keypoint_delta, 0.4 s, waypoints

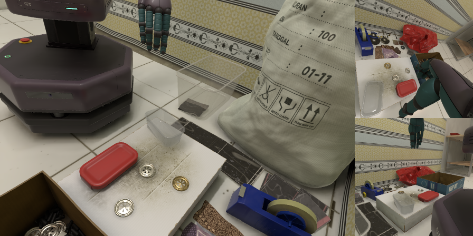R -23 195 554, 0 100 0, 13 0 -99, 92, tips 15 -12 123, 19 106 124, 4 84 123, -13 91 122, -28 98 105. Camera 641, 8 63 78, 99 -12 0

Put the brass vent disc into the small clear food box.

R500500500503500480498500520i496500500m502459455r503449447l506441458
